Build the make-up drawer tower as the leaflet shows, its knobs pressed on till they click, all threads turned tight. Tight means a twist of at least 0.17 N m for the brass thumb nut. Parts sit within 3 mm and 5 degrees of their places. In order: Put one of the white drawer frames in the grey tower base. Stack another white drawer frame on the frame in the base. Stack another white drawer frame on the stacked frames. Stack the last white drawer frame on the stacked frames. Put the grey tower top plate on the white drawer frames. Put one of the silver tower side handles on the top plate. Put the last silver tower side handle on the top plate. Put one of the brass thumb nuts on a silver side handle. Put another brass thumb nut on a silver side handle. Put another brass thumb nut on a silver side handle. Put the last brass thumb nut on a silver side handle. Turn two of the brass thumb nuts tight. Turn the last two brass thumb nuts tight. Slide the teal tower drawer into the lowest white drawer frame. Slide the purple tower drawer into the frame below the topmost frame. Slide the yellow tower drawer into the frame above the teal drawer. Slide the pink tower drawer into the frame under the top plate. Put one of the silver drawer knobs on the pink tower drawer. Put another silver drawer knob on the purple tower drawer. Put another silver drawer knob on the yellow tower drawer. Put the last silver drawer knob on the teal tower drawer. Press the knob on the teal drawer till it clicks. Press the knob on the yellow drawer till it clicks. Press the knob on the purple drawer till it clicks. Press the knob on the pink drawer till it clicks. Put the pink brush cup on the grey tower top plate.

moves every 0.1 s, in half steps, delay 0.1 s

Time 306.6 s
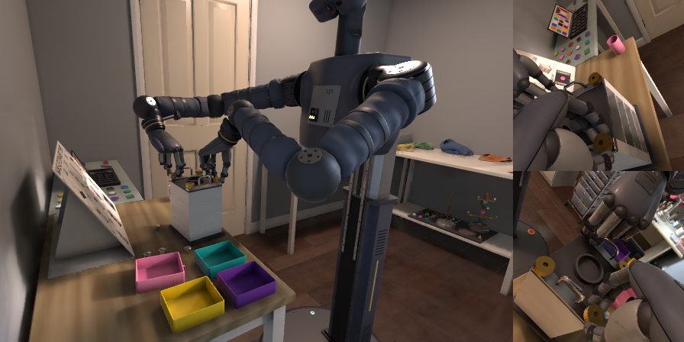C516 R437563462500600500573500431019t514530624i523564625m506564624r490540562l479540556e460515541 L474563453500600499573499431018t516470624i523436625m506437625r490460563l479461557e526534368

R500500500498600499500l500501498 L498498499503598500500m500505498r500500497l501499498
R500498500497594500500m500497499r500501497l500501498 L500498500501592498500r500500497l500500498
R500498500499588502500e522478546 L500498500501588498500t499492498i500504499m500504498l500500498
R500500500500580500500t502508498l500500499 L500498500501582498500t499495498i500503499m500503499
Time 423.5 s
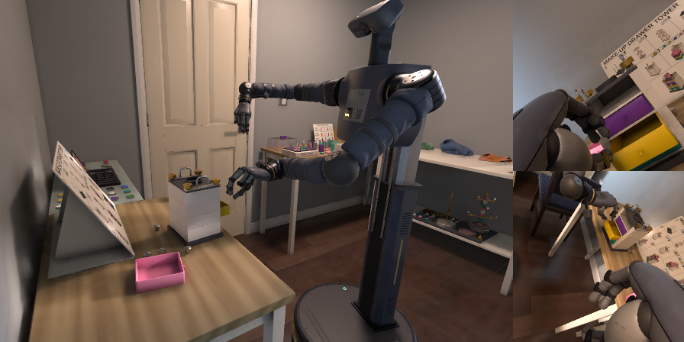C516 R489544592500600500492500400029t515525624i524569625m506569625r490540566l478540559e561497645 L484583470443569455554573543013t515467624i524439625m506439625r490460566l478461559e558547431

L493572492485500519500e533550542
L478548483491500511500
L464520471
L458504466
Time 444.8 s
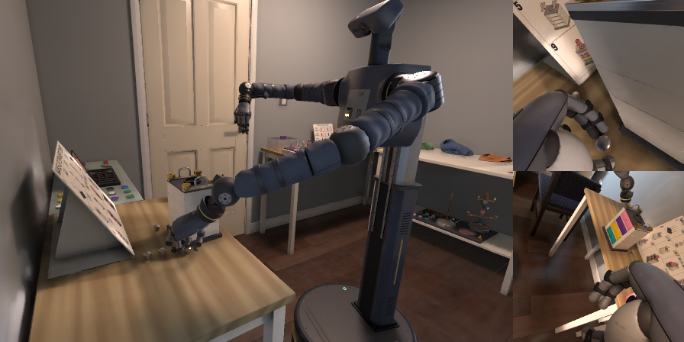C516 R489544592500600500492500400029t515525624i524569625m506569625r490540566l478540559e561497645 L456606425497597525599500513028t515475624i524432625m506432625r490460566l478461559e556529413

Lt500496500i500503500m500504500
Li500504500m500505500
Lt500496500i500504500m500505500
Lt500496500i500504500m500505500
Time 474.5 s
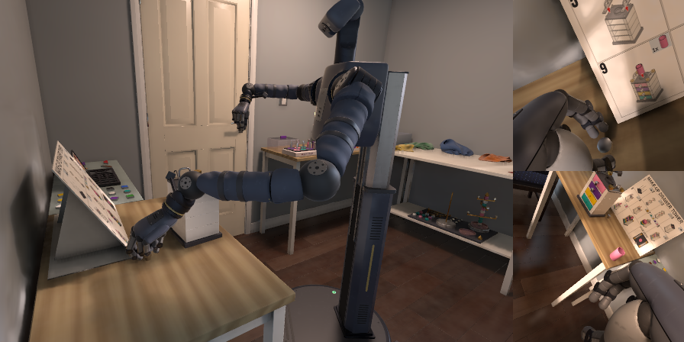C516 R485544621500600500466500406029t515525624i524569625m506569625r490540566l478540559e568497652 L432605417485597521581500559028t515475625i524431626m507431625r490460566l479461560e537547401

L500506500
L500502500
hold
Lt500495500i500506500m500504500
Lt500494500m500505500
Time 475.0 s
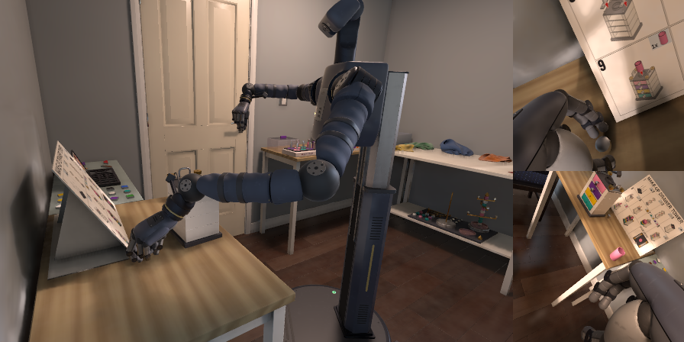C516 R485544621500600500466500406029t515525624i524569625m506569625r490540566l478540559e568497652 L431606417485597521581500559028t515475625i524431626m507431625r490460566l479461560e537547401

Li500507500m500505500
Lt500495500i500507500m500505500
Lt500495500i500507500m500505500
Lt500500499i500502499m500505500
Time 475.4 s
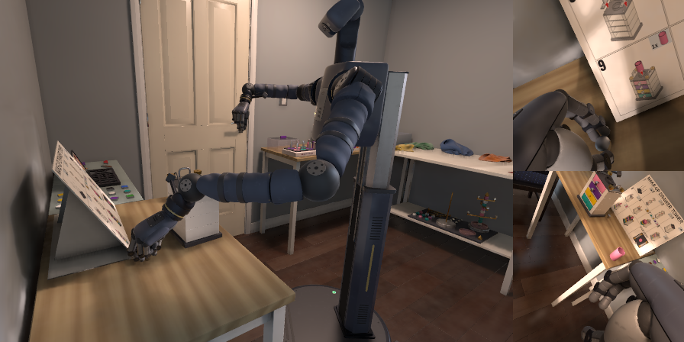C516 R485544621500600500466500406029t515525624i524569625m506569625r490540566l478540559e568497652 L431606417485597521581500559016t515469625i524439626m507437625r490460566l479461560e537547401

Lt500498499i500503499m500501500
Lt501491497i499506498m499502498r500500499l500500499
Lt502484496i499509498m499504498r500500497l501500497
Lt502482495i498509497m499506497
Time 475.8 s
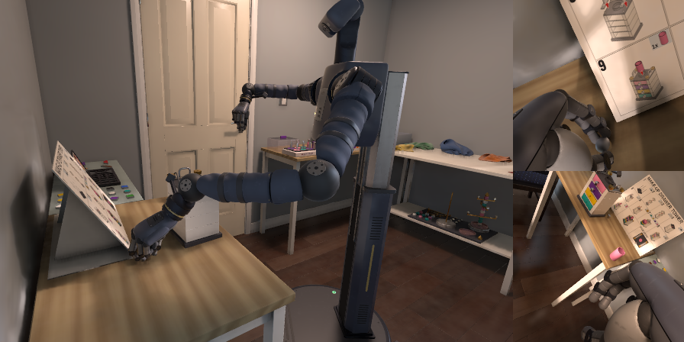C516 R485544621500600500466500406029t515525624i524569625m506569625r490540566l478540559e568497652 L431606417485597521581500559014t515469624i524441626m507439625r490460566l479461560e537547401

Lr500500497
Li497510496m500507497r500500497l501500497
hold
Lr500500497
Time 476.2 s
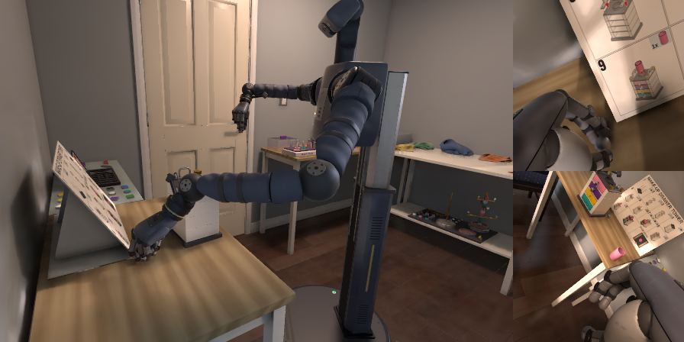C516 R485544621500600500466500406029t515525624i524569625m506569625r490540566l478540559e568497652 L431606417485597521581500559012t515467624i524441626m506440625r490460562l479461556e537547401

Lr500500497l500500498
L500496500
L500482500
L504464498r500499498l500499498
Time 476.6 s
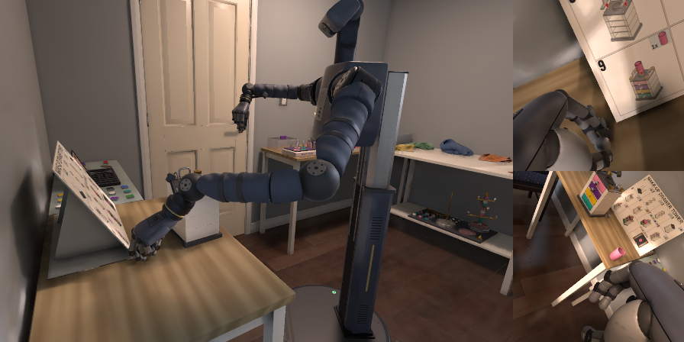C516 R485544621500600500466500406029t515525624i524569625m506569625r490540566l478540559e568497652 L432605417485597521581500559012t515467624i524441626m506440625r490460559l479461553e537547401

L529454492493504502500
L557454484486510502500
L581462475480516502500t502483494i498511496r499499499l500499499
L597468472476518504500
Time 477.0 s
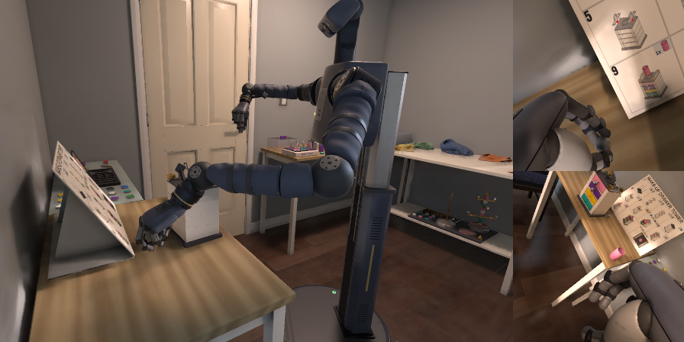C516 R484544621500600499466500406029t515525624i524569625m506569625r490540566l478540559e568497652 L439596414484598515583505555012t515467624i524441626m506440625r491459557l479460552e542543395

L601474473475518503500r499498499
L597474478473518502500l500499500e571422444
L588478486472520503500
L578482496472522503500
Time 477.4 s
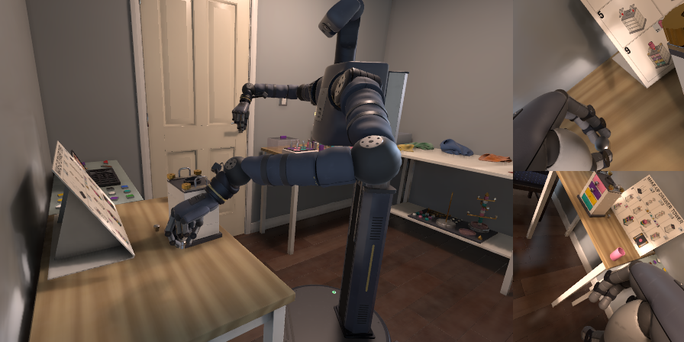C516 R485544621500600500466500406029t515525624i524569625m506569625r490540566l478540559e568497652 L460590408482598497589517541011t514467624i524441626m506440625r490458556l478459551e558530382

L563488507472522503500
L553492517472520503500
L543498527472520503500
L534500535469522503500
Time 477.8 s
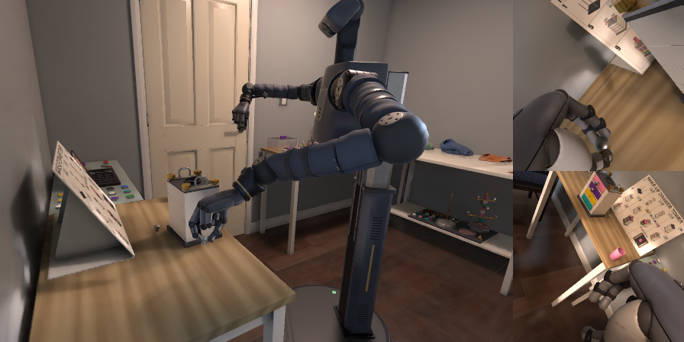C516 R485544621500600500466500406029t515525624i524569625m506569625r490540566l478540559e568497652 L473588409478595480594527523011t514467624i524441626m506440625r490458556l478458551e565519377

L531502538469522503500
L530502539469522503500
L530504539469522503500
L528502538471522505500
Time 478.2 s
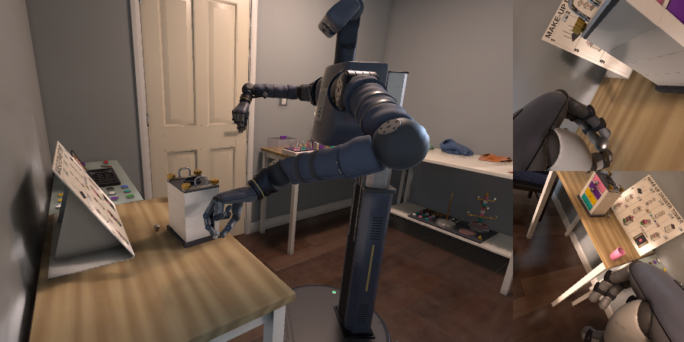C516 R485544621500600500466500406029t515525624i524569625m506569625r490540566l478540559e568497652 L479588417470588463595532500011t514467624i524441626m506440625r490458556l478458551e567522378

L530502537471522505500
L530504537469522503500
L530504539468522505500
L531504538468522505500
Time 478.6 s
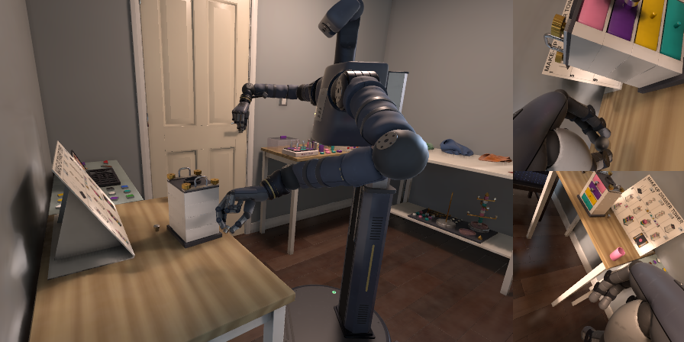C516 R485544621500600500466500406029t515525624i524569625m506569625r490540566l478540559e568497652 L485588424460577450592533477011t514467624i524441626m506440625r490458556l478458551e569527379

L530504537469522503500
L530502537471522505500
L527502540471522505500
L520504542469522503500
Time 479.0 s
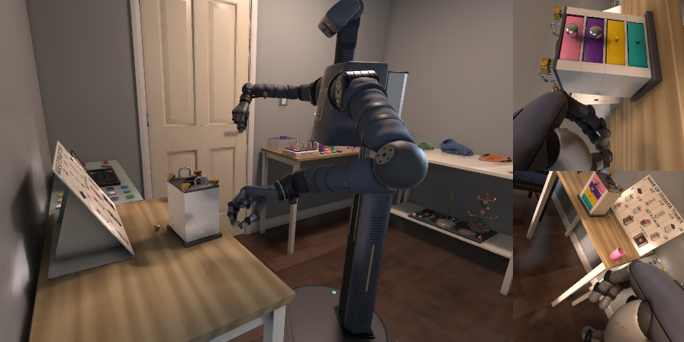C516 R485544621500600500466500406029t515525624i524569625m506569625r490540566l478540559e568497652 L491588432449563442585529456011t514467624i524441626m506440625r490458556l478458551e571533382

L508504550469522503500
L497504559471522505500e489546527
L481504569473522504500
L469504577473520504500
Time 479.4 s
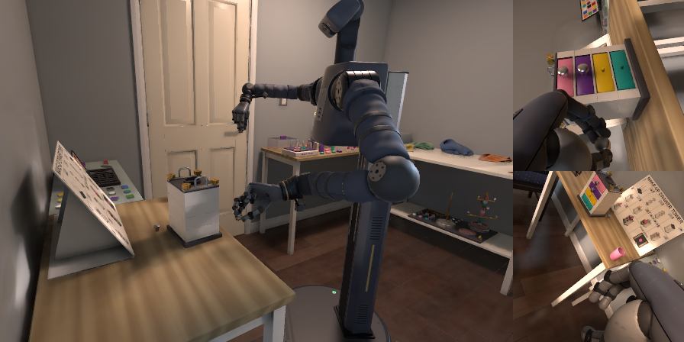C516 R485544621500600500466500406029t515525624i524569625m506569625r490540566l478540559e568497652 L492588443437547438576519437011t514467624i524441626m506440625r490458556l478458551e571541386

L457504586472520503500
L449504590472520503500
L445502592475520503500e447556563
L447504586478518503500e445544559
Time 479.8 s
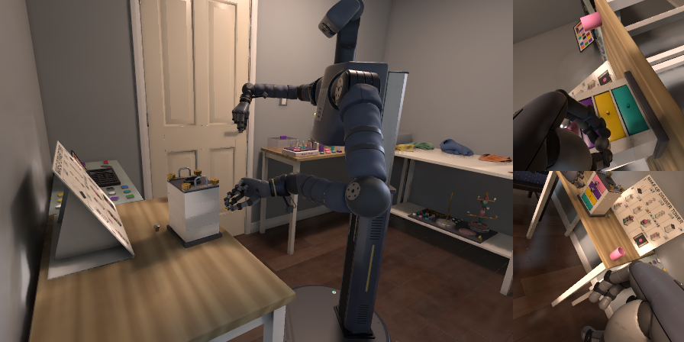C516 R485544621500600500466500406029t515525624i524569625m506569625r490540566l478540559e568497652 L482588462427533440565507425011t514467624i524441626m506440625r490458556l478458551e564555398

L456506549483512502500
L467508512492506501500
L481504495
hold
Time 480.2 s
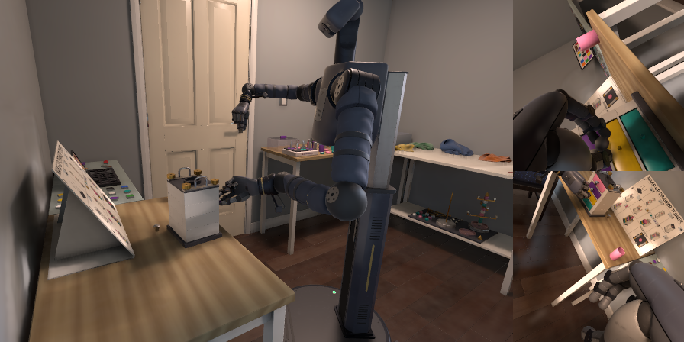C516 R485544621500600500466500406029t515525624i524569625m506569625r490540566l478540559e568497652 L473589471423526442560499420011t514467624i524441626m506440625r490458556l478458551e556561407

L500500497
hold
hold
hold
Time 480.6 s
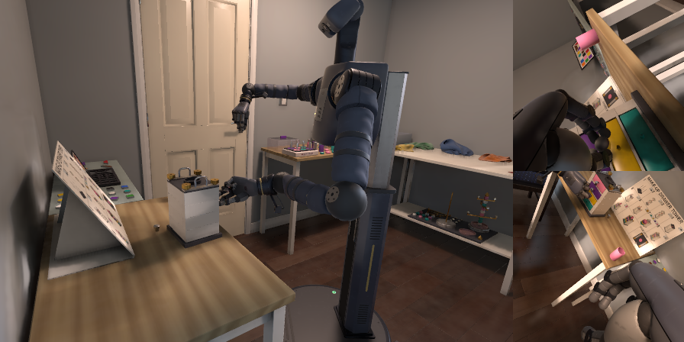C516 R485544621500600500466500406029t515525624i524569625m506569625r490540566l478540559e568497652 L473589470423526442560500420011t514467624i524441626m506440625r490458556l478458551e556561406

L501502498
L498504499
L497508498
L494512495
L492514494
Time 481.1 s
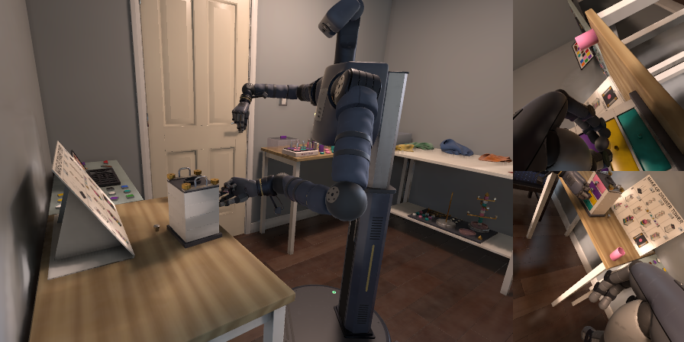C516 R485544621500600500466500406029t515525624i524569625m506569625r490540566l478540559e568497652 L473590470423526442560500420011t514467624i524441626m506440625r490458556l478458551e556561406

L492514491499500502500
L489508491
L489504491
L491500493
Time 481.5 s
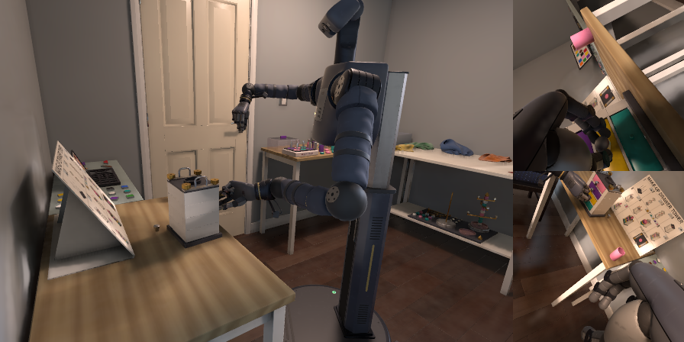C516 R485544621500600500466500406029t515525624i524569625m506569625r490540566l478540559e568497652 L471593468422525442560500420011t514467624i524441626m506440625r490458556l478458551e556561406

L494500495
L497500498
hold
hold
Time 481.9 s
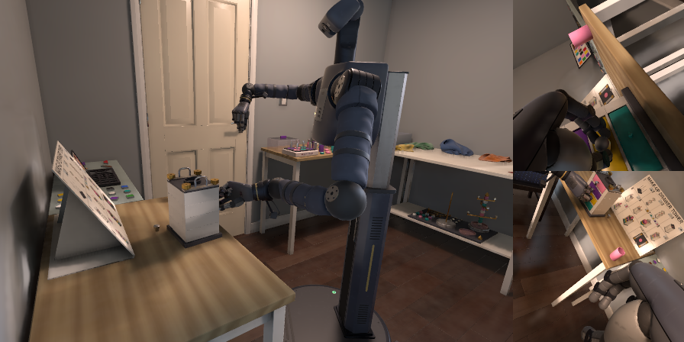C516 R485544621500600500466500406029t515525624i524569625m506569625r490540566l478540559e568497652 L469593467422525442560500420011t514467624i524441626m506440625r490458556l478458551e555560406

Lt501491498i499506499m500504499
Lt500501500i500501500m500501500
Lt500502500i500499500m500499500
Lt500502500i500497500m500497500
Lt500503500i500496500m500496500
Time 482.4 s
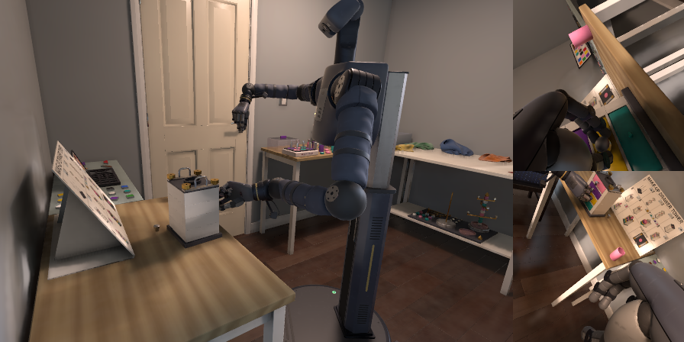C516 R485544621500600500466500406029t515525624i524569625m506569625r490540566l478540559e568497652 L469593467422525442560500420014t514469625i524440626m506439625r490458556l478458551e555560406

Lt500503500i500496500m500496500
Li500495500m500498500r500501501l500501501
Lt501501500i500497499r500503503l500500503
Lr500502506l500501503
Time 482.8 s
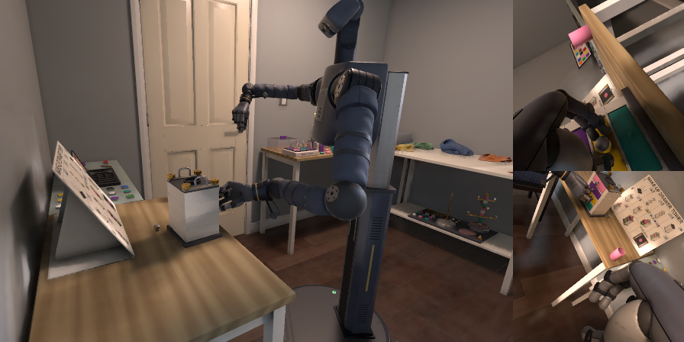C516 R485544621500600500466500406029t515525624i524569625m506569625r490540566l478540559e568497652 L469593467422525442560500420022t514472624i524436626m506435625r490458556l478458551e555560406

Ll501502506
L505500504m500499500
L511500509r500500502l500500503
L514496521t500502500i500498500m500497500r500500502l500500502
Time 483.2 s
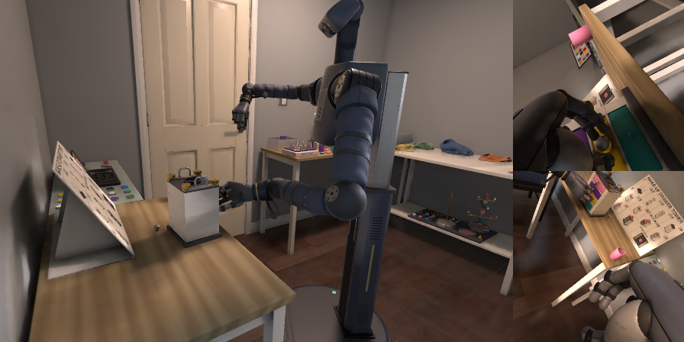C516 R485544621500600500466500406029t515525624i524569625m506569625r490540566l478540559e568497652 L469593468422525442560500420023t515473624i524434625m506435625r490460562l478461557e555560406

L508492535501500498500
L487482551r500500502
L458472566504498498500r500500502l501500501e454524558
L436466574505498497500
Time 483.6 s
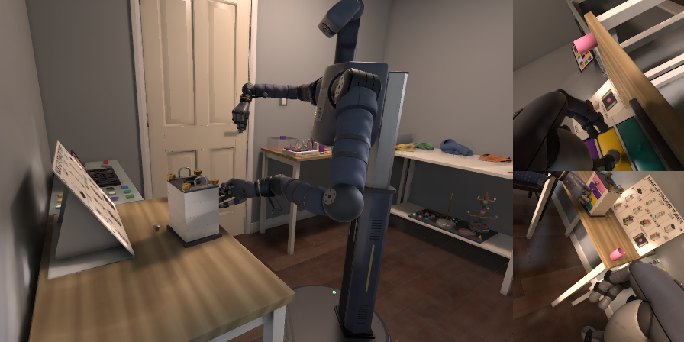C516 R485544621500600500466500406029t515525624i524569625m506569625r490540566l478540559e568497652 L470591475422526443559500420027t515474625i524432625m506432625r490460564l478461559e554564411

L430464577507498495500
L434466573507498495500
L438468565508498493500
L440472552512498492500
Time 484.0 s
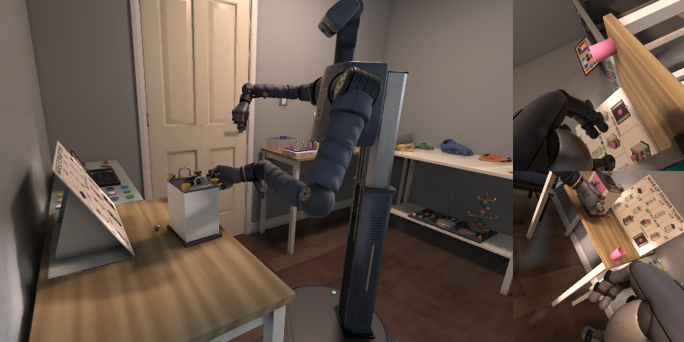C516 R484544621500600500466500406029t515525624i524569625m506569625r490540566l478540559e568497652 L457584490425531442561501421027t515474624i524432625m506432625r490460566l479461560e541568427

L444476537516498487500
L448482523520496485500e458486530
L453486508524494483500
L457492496526494480500
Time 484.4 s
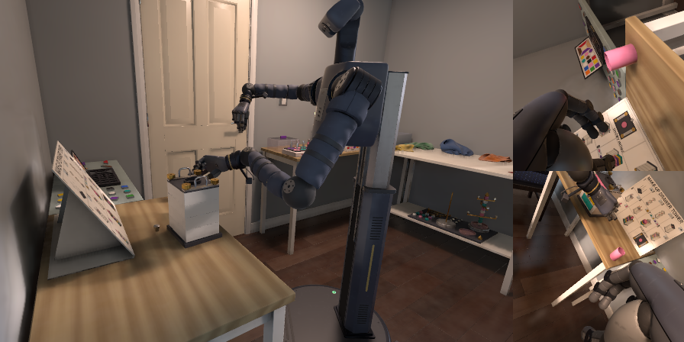C516 R485544621500600500466500406029t515525624i524569625m506569625r490540566l478540559e568497652 L445580499429543444564504423027t515474624i524432625m506432625r490460566l479461560e531567438

L459494490527492478500
L460494486527492478500
L461494484530492478500
L461494484530492478500
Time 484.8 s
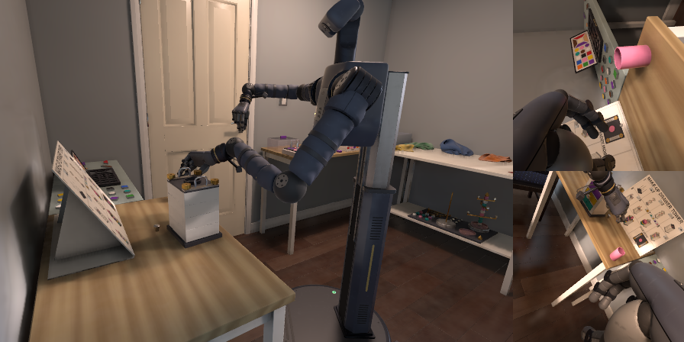C516 R485544621500600500466500406029t515525624i524569625m506569625r490540566l478540559e568497652 L436579498441563451569508428027t515474624i524432625m506432625r490460566l479461560e526564440

L460496486530492478500
L458496485527492478500
L460498483527492478500
L460496483529492477500
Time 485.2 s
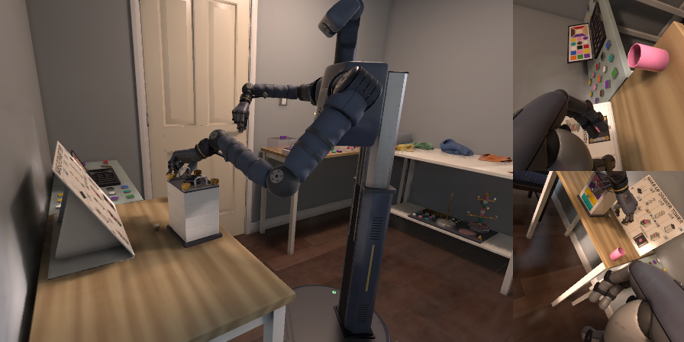C516 R485544621500600500466500406029t515525624i524569625m506569625r490540566l478540559e568497652 L428579496455582463575511434027t515474624i524432625m506432625r490460566l479461560e521560441

L460496483530492478500
L460496483529492480500
L461498484527492478500e469470501
L462500480527492478500e468466495
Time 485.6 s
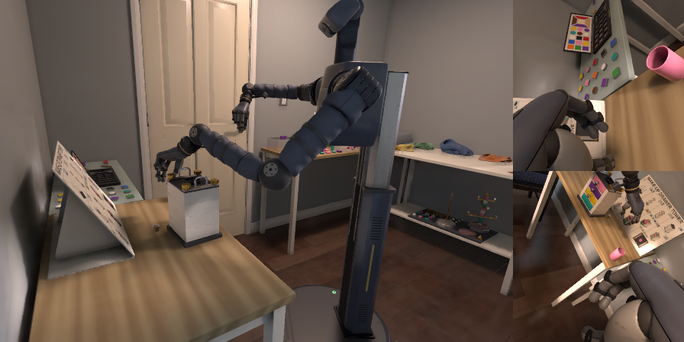C516 R485544621500600500466500406029t515525624i524569625m506569625r490540566l478540559e568497652 L420579493472594480580512442027t515474624i524432625m506432625r490460566l479461560e515556443

L467502471529492480500
L477508461529492480500
L486514450527492478500
L497520436527492478500
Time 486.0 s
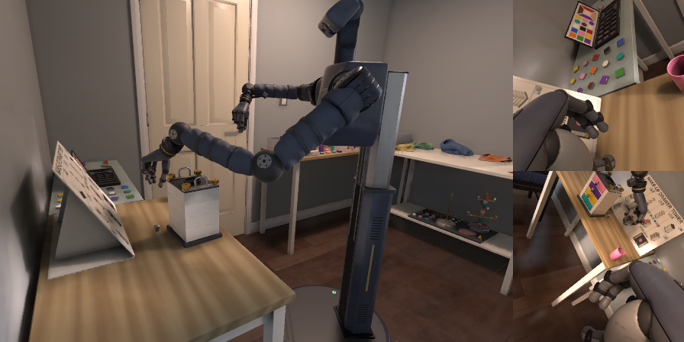C516 R485544621500600500466500406029t515525624i524569625m506569625r490540566l478540559e568497652 L414580488488599499585510449027t515474624i524432625m506432625r490460566l479461560e510550441

L510528423527492478500
L520536411527492478500
L525538405527492478500
L527538406525494482500
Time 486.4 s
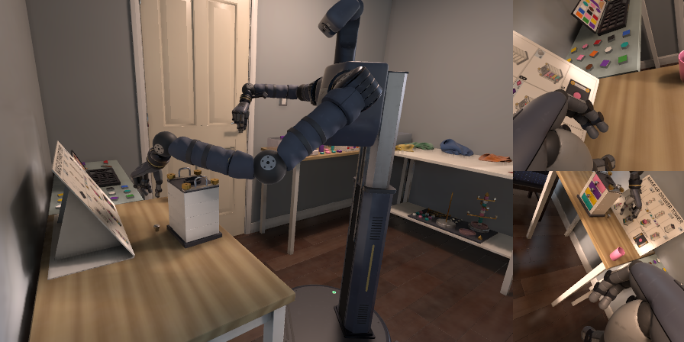C516 R485544621500600499466499406029t515525624i524569625m506569625r490540566l478540559e568497652 L416585473503598519589505455027t515474624i524432625m506432625r490460566l479461560e511549435

L523534416521494483500
L517524437516494487500
L512516459512496492500
L507510478507498495500
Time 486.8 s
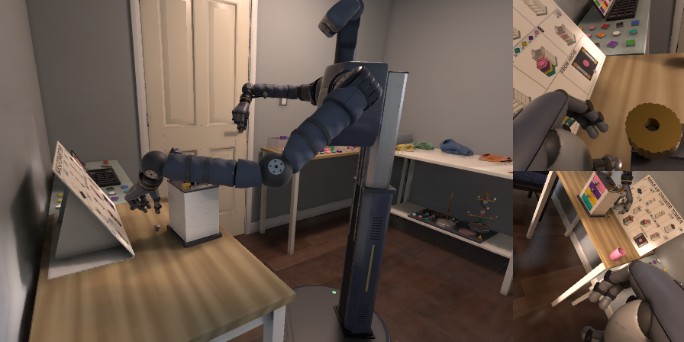C516 R485544620500600500466500406029t515525624i524569625m506569625r490540566l478540559e568497652 L421592457514593535592501460027t515474624i524432625m506432625r490460566l479461560e514549428

hold
L500500500
hold
L500500500
L502506501
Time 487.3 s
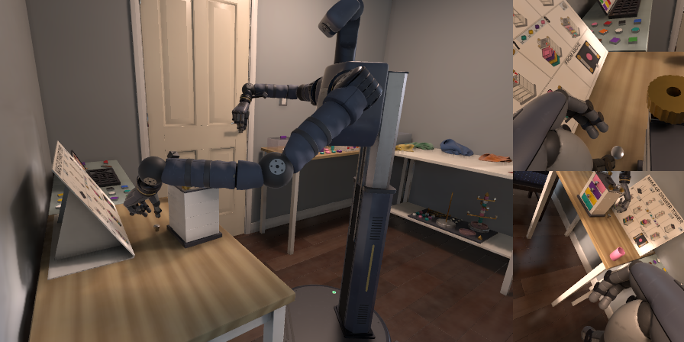C516 R485544621500600500466500406029t515525624i524569625m506569625r490540566l478540559e568497652 L422593454516591538592500461027t515474624i524432625m506432625r490460566l479461560e514549427

L502518504
L504534508
L506544512
L506544512
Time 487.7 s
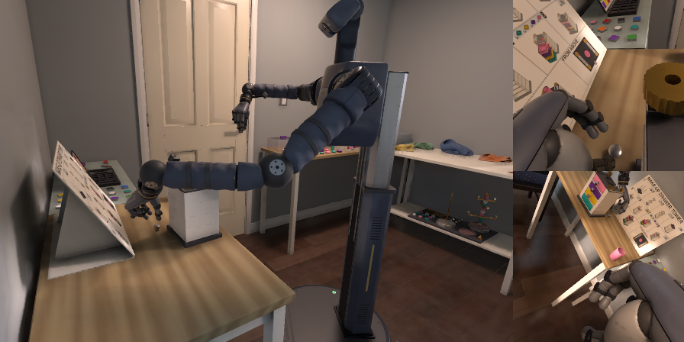C516 R485544621500600500466500406029t515525624i524569625m506569625r490540566l478540559e568497652 L422597455516591537592500461027t515474624i524432625m506432625r490460566l479461560e515550428

L504536511
L502524507
L502516504
L502508501
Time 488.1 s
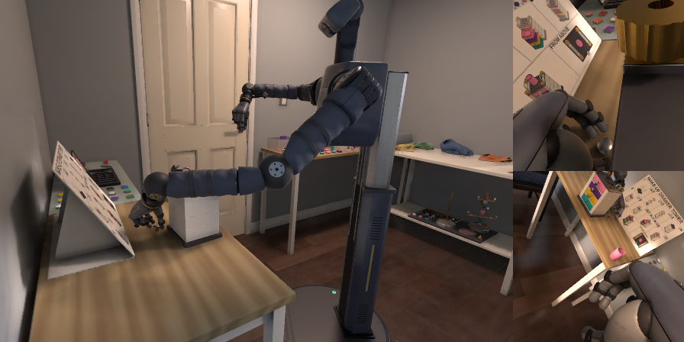C516 R485544621500600500466500406029t515525624i524569625m506569625r490540566l478540559e568497652 L423605457516591537592500461027t515474624i524432625m506432625r490460566l479461560e515551431

hold
hold
Lt500494500i500505500m500505500
hold
Li500505500m500505500
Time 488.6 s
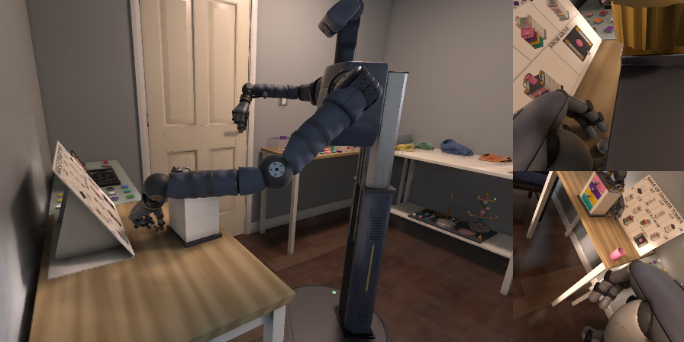C516 R485544621500600500466500406029t515525624i524569625m506569625r490540566l478540559e568497652 L423605457515591537592501461026t515473625i524433625m506433625r490460566l479461560e515551431

Lt500495500i500505500m500505500
Lt500496500i500505500m500505500
Lt500498500i500503500m500505500
Lt500497499i499502499m500501499
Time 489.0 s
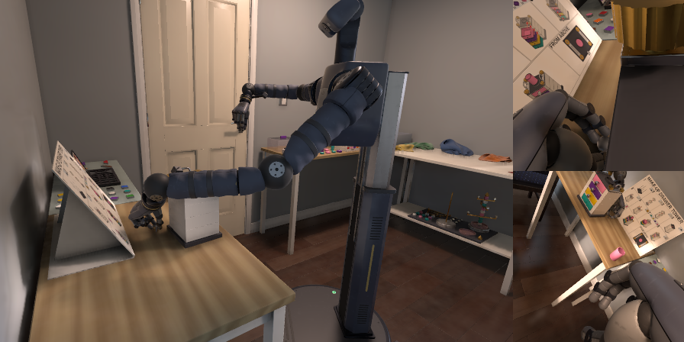C516 R485544621500600500466500406029t515525624i524569625m506569625r490540566l478540559e568497652 L423605457515591537592501461014t515468625i524439626m506439626r490460566l479461560e515551431

Lt501490497i499505498m500503498r500500499l500500498
Lt502483495i498507498m500506497r500500497
Lt501487496i499506498m500505498l501500497
Li499507498m499506498r500500497
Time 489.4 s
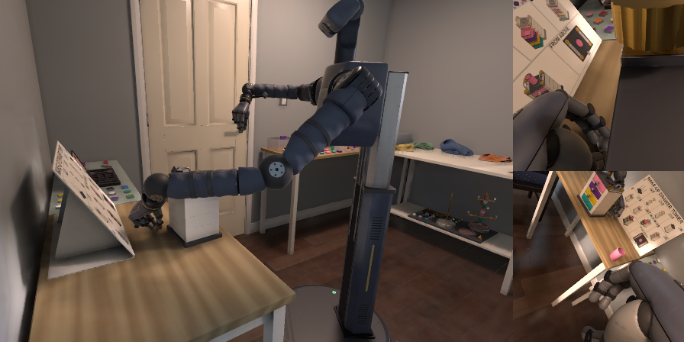C516 R485544621500600500466500406029t515525624i524569625m506569625r490540566l478540559e568497652 L423605457515591538592501461011t515466624i524439625m507440625r490460565l479461558e515551431

Lr500500497l501499498
Ll500500498
Lt501489496r500500497l500500498
Lt501487496i498508498m500506497l500500498
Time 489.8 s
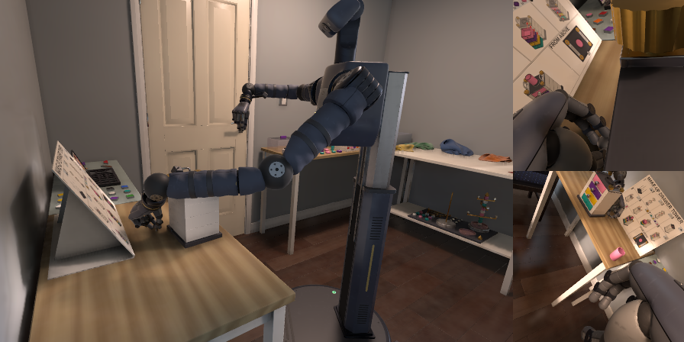C516 R485544621500600500466500406029t515525624i524569625m506569625r490540566l478540559e568497652 L423605457515591538592501461010t515465624i524440625m506440625r490460561l479460555e515551431

Lt500493498i499504499m500503499r500500499l500500499
Lt500501500i500500499m500501500r500500501l500500501
Lt500502500i500498500m500498500
Lt500503500i500497500m500497500
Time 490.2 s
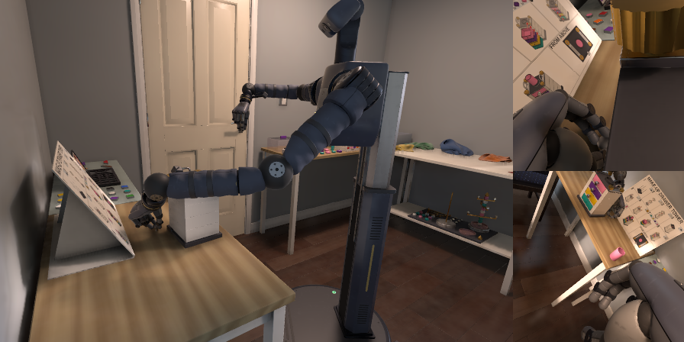C516 R485544621500600500466500406029t515525624i524569625m506569625r490540566l478540559e568497652 L423605457515591538592501461012t515467624i524439625m506440625r490460560l478460555e515551431

Lt500503500i500496500m500496500
Lt500505500i500494500m500494500r500500502l501500501
Lt500505500l500500502
Lr500500502
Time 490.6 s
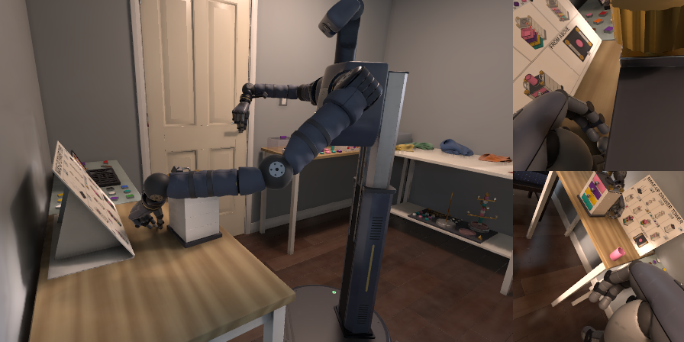C516 R485544621500600500466500406029t515525624i524569625m506569625r490540566l478540559e568497652 L423605457515591537592501461022t515471624i524434625m506435625r490460562l479460556e515551431

Lr500500502l500500502
Lr500500502
Lr500500502l500500502
Li499501500r500500502
hold
Ll501501501
hold
Lr500499500e499496492
